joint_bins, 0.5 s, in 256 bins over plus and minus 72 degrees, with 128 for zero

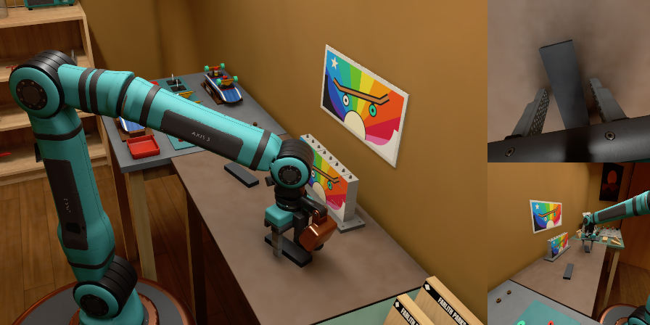R joints 44 -8 117 0 71 37, 414 -344 16, 0 0 -100, 99 15 0, 56. Camera -141 -1042 801, 45 72 -53, 85 -53 0

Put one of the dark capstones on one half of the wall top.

128 128 128 128 128 128 37
